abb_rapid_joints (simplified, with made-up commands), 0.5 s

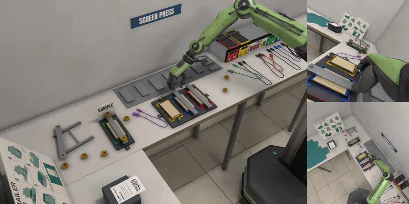R joints -44 114 84 9 121, 535 -501 85, 13 12 -99, 99 -6 12, 33, tips 14 23 124, 24 71 125, 6 71 125, -10 42 62. Torso joints 617. Base. Camera 1241 444 1128, -37 -61 -70, -86 52 -1
MoveAbsJ [-44.2,114.5,84.2,9.2,121.3], v10, fine, tool0;
g_MoveTo 33.2;
Set_thumb [14.4,22.5,124.4];
Set_index [23.7,70.7,125.1];
Set_middle [6.3,70.7,125.0];
Set_ring [-9.8,41.5,61.8];
Set_torso [616.8];
Set_base [0.0,0.0,0.0];

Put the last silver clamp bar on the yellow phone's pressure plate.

MoveAbsJ [-44.3,114.3,83.6,9.8,121.3], v10, fine, tool0;
g_MoveTo 34.2;
Set_thumb [14.4,22.6,124.4];
Set_index [23.7,71.2,125.1];
Set_middle [6.6,71.3,124.8];
Set_ring [-9.8,40.7,64.9];
